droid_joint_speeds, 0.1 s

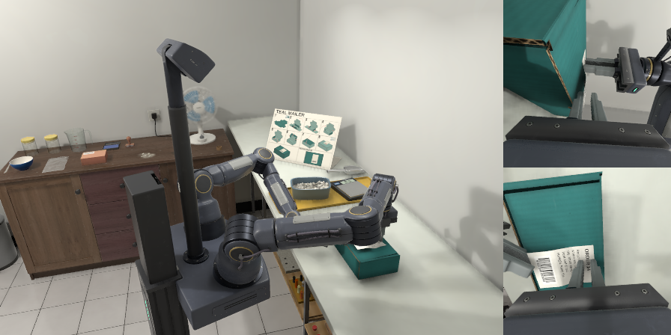R joints 31 68 64 72 -78 85 -40, 588 -223 88, 1 0 -100, 96 -27 1, 12. L joints 13 88 41 104 -36 -43 36, 498 -180 94, 56 -82 -8, 4 -7 100, 14. Torso joints 583. Base. Camera -325 -1045 935, 41 81 -43, 88 -47 -4

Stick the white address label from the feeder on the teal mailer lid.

[0.00, -0.09, 0.03, 0.02, 0.07, 0.06, 0.00, 0.89, 0.21, -0.11, -0.06, 0.33, -0.07, -0.11, -0.05, 0.87, 0.000, 0.000, 0.000, 0.00]
